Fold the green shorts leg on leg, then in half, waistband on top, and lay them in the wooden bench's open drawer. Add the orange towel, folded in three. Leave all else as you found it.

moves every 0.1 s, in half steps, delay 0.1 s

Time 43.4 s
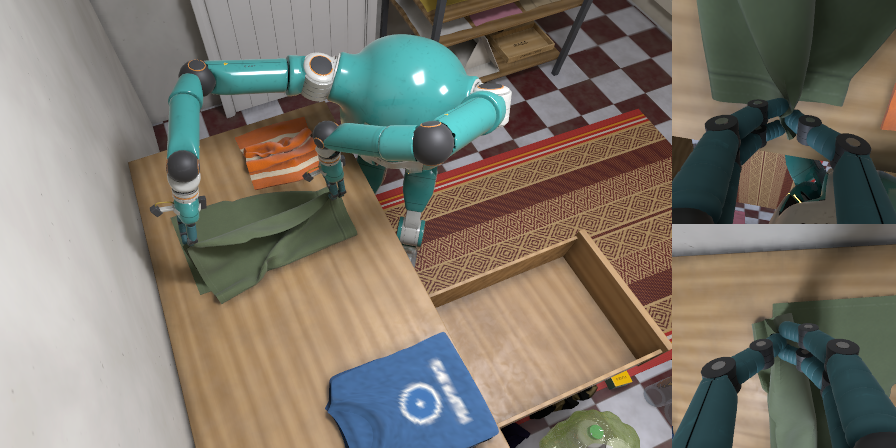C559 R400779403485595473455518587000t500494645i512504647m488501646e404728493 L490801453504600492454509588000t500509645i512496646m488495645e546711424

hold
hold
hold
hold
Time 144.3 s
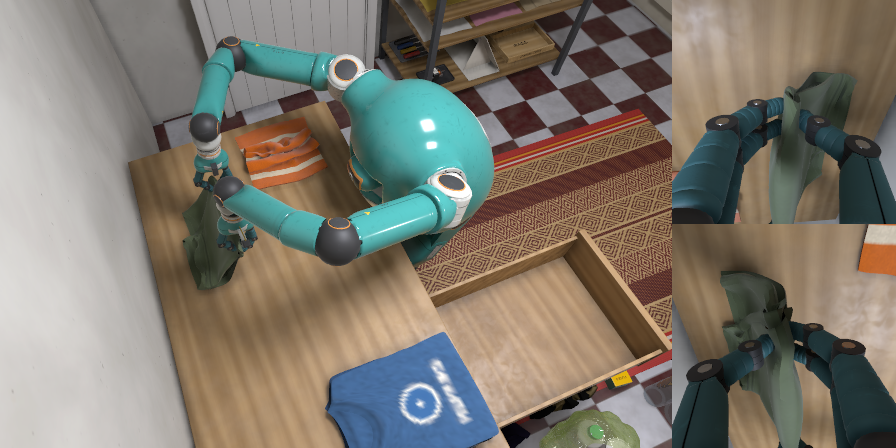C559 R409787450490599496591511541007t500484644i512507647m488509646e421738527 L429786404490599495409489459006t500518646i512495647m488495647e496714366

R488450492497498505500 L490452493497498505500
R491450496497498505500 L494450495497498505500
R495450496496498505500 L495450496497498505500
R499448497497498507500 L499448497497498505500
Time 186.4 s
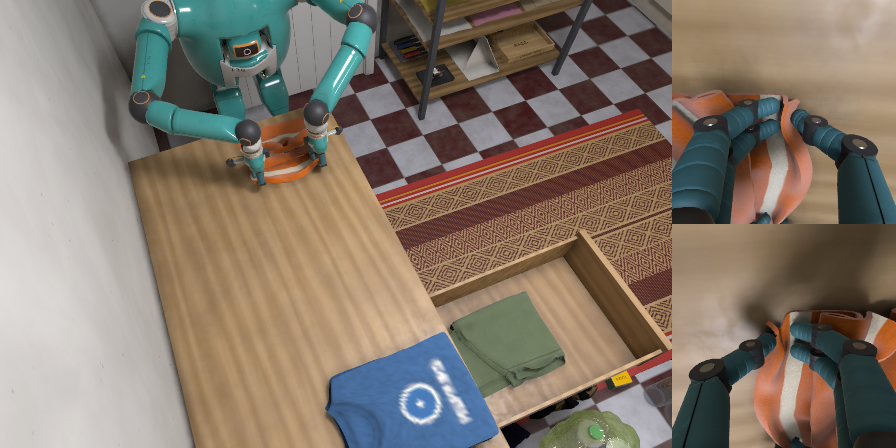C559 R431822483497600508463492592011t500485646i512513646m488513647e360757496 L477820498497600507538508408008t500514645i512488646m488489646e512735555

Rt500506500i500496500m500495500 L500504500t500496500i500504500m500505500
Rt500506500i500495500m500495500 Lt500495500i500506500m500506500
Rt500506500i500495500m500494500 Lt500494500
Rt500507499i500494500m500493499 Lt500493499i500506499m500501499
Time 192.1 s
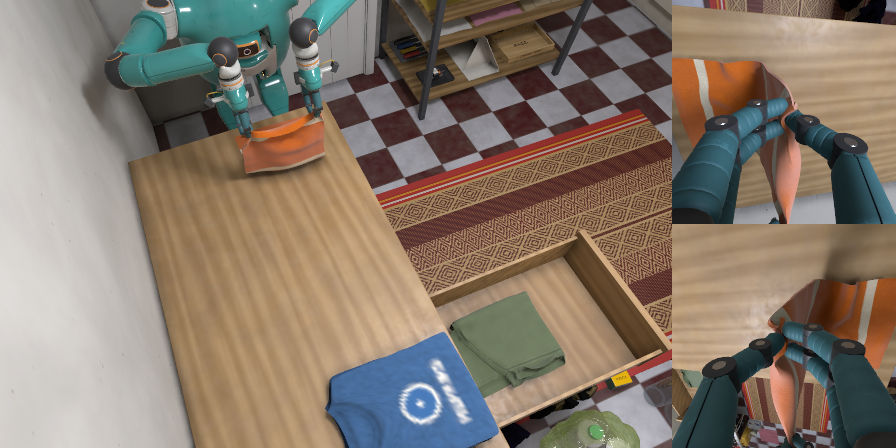C559 R432761478508598481463520591000t500492646i512507647m488508647e356726498 L478761496507598482537480409000t500508645i512495646m488494646e513703571

hold
hold
hold
hold
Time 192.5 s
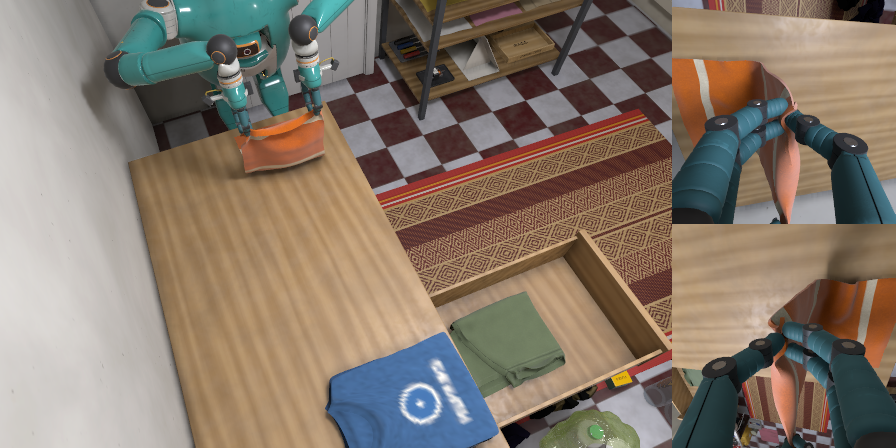C559 R431760478508598481463521591000t500492646i512507647m488508647e356725498 L478760496508598481536480409000t500508645i512495646m488494646e513703571

hold
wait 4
R503498493498500499500 L503498493498498499500
R508496484 L507498485
R510496474497500501500 L511496476498500499500
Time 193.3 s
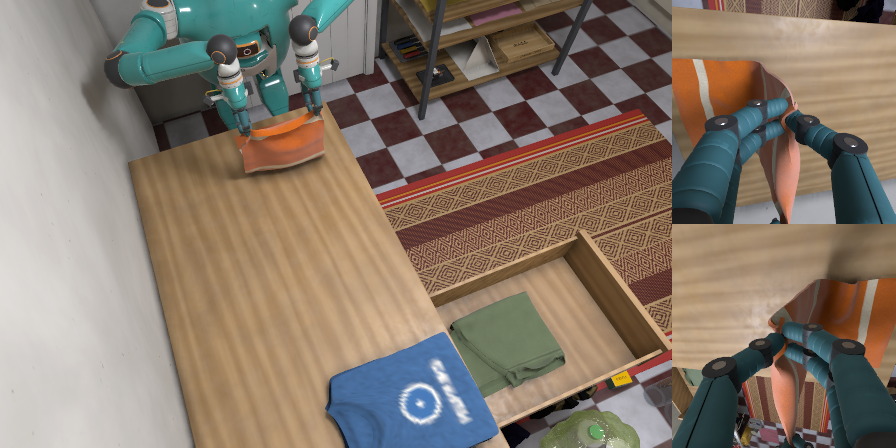C559 R432760478508598481463521591000t500492646i512506646m488507647e356725498 L479760496508598481537479409000t500508645i512495646m488494646e513703571

R513494466496500500500 L512494470496500500500
R516494465 L512494468
R514496465496500498500 L513496466496500498500
R514500465496500498500 L513500466495500497500
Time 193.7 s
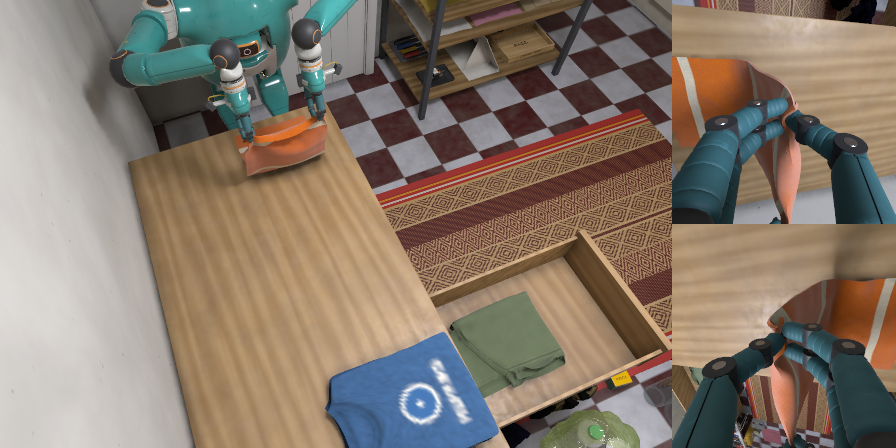C559 R435759471508597479463523590000t500492646i512506646m488507647e360725498 L481759490508597479537477410000t500508645i512495646m488494646e511704568

R514500465495500497500 L514502465495500497500
R514502465495500497500 L516504465495498497500
R513506466495500497500 L515506467495500497500
R513512466495500497500 L513510466495500497500
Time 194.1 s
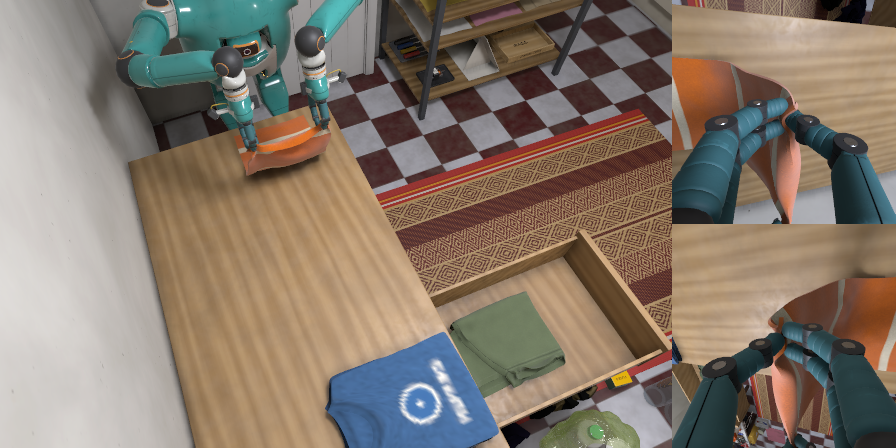C559 R438759463510597476464526589000t500492646i512506646m488507647e364725499 L484759482510596476537474411000t500508645i512495646m488494646e509706565

R512516468495500497500 L512516468495500497500
R512522475 L511522472
R510528478496500500500 L510528478496500498500
R507534481 L508534484
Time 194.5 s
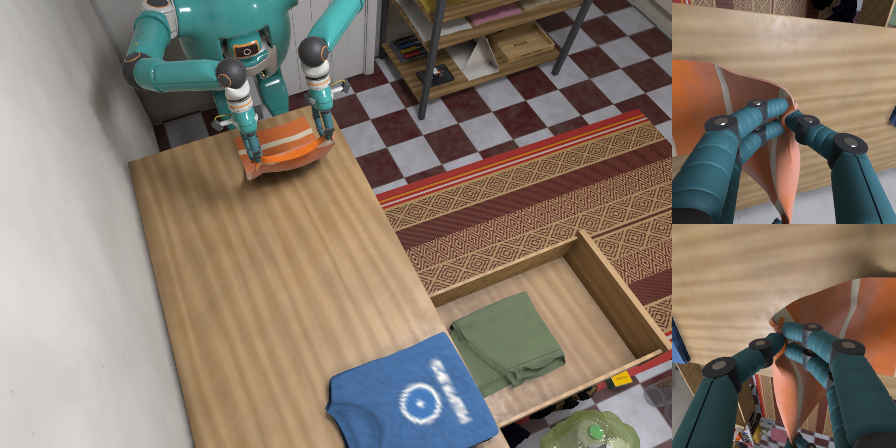C559 R441762456511596473464529589000t500492646i512506646m488507647e367727498 L487762475511596473536471412000t500508645i512495646m488494646e506710561

R505536485 L507536485
R504536486498502499500 L504536486
R506536487 L503536488498500499500
R505536489498500499500 L505536489
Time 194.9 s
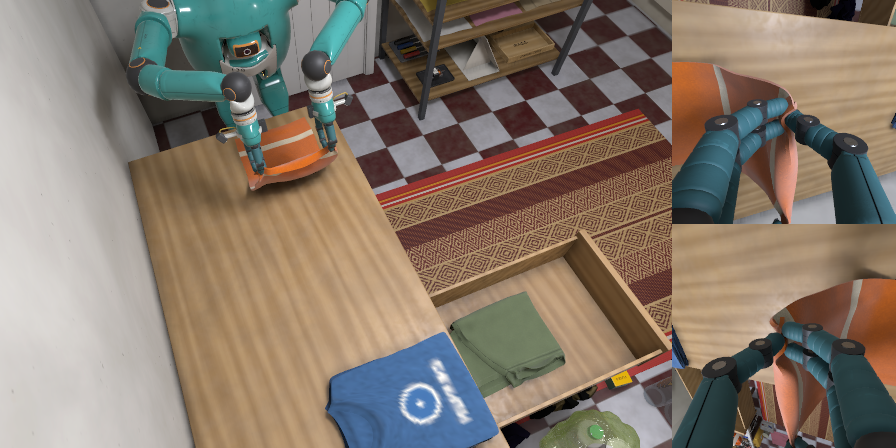C559 R442770452511595471464531588000t500492646i512506646m488507647e369731498 L488770471512595472536470412000t500508645i512495646m488494646e506714558

R504538491 L504538491
R504536491 L504536491e498512495
R502538490 L503538493
R502538492 L503536493
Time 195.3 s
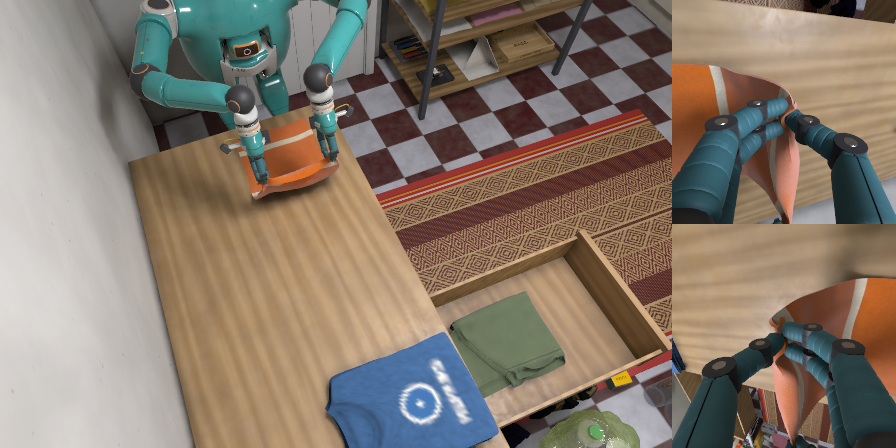C559 R443778450511595471464531588000t500492646i512506646m488507647e369735497 L489779469512595471536469412000t500508645i512495646m488494646e506718557

R503536495 L503536495
R502530496 L502530496
R501520498 L501522498
R500510500 L501510498
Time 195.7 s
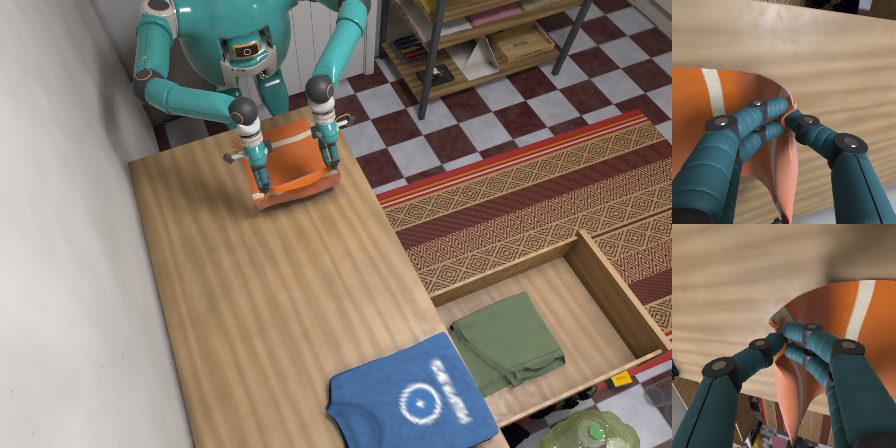C559 R444786449511595471464531588000t500492646i512506646m488507647e369739497 L490786468512595471536469412000t500508645i512495646m488494646e506721555

L500504500
hold
hold
R497500507 L497500507
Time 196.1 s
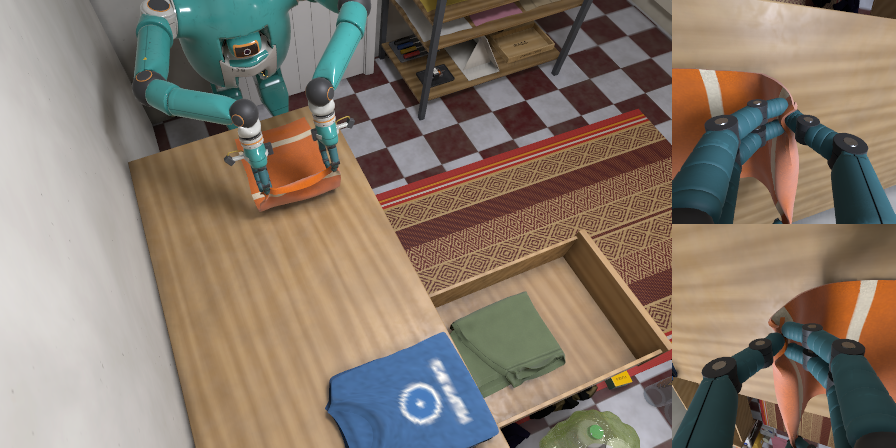C559 R444788449511595471464531588000t500492646i512506646m488507647e369740497 L490788468512595471536469412000t500508645i512495646m488494646e506722555

R492502516 L492500516
R488504525 L489500528
R485506533503500499500 L486502535502500501500
R484506535 L485504537
